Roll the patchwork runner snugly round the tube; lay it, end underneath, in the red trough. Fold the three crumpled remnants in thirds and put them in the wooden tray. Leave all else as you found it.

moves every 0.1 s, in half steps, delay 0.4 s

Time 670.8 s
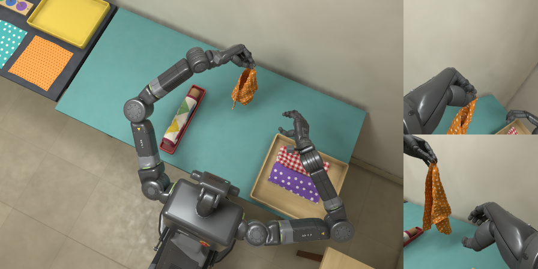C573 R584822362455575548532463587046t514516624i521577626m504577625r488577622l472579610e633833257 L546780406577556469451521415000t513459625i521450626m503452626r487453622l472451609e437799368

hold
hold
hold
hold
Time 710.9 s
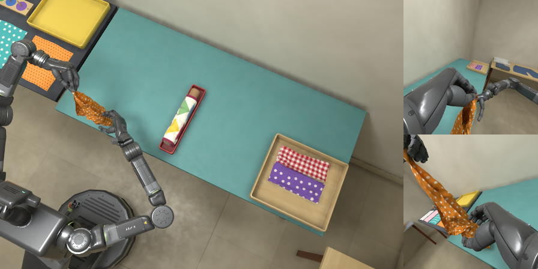C573 R386854374412537528526489596046t515516624i521577626m504577625r488577622l472579610e457852267 L372796388533563430406521474000t513459624i521451625m503451627r487453622l472451609e290812366

R483496498
R487496500
R489498499e499494506
hold
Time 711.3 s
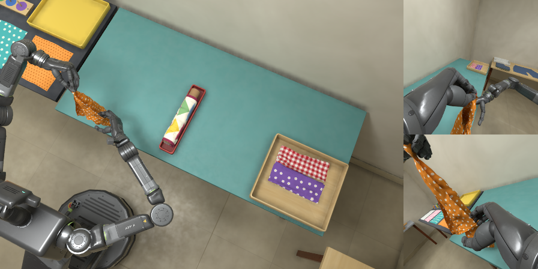C573 R382854374412537528526489596044t515517624i521576626m504576625r488576622l472578610e456851269 L372796388533563430406521474000t513459624i521451625m503451627r487453622l472451609e290812366

hold
hold
hold
hold
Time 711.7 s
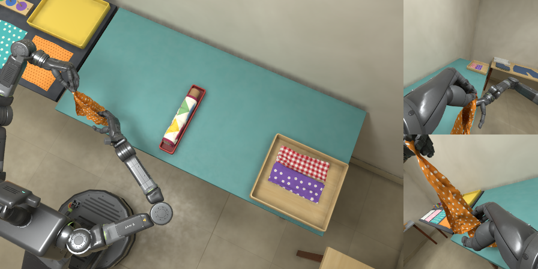C573 R379854374412537528526489596044t515518624i521576626m504576625r488576622l472578610e456850270 L372796388533563430406521474000t513459624i521451625m503451627r487453622l472451609e290812366

hold
hold
hold
hold
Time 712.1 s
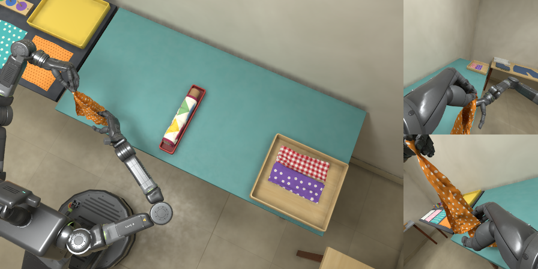C573 R379854374412537528526489596044t515518624i521576626m504576625r488576622l472578610e456850270 L372796388533563430406521474000t513459624i521451625m503451627r487453622l472451609e290812366

hold
R496496498
hold
hold
hold
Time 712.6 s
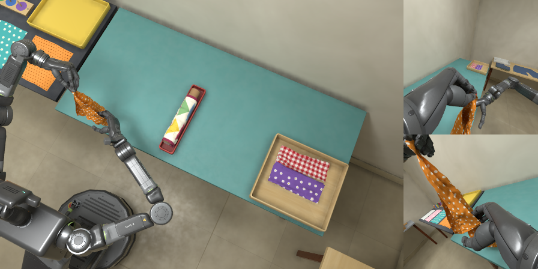C573 R379854374412537528526489596044t515518624i521576626m504576625r488576622l472578610e456850270 L372796388533563430406521474000t513459624i521451625m503451627r487453622l472451609e290812366

hold
hold
hold
hold
hold
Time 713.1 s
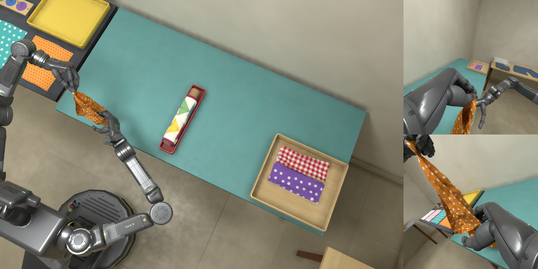C573 R379854374412537528526489596044t515518624i521576626m504576625r488576622l472578610e456850270 L372796388533563430406521474000t513459624i521451625m503451627r487453622l472451609e290812366

hold
hold
hold
hold
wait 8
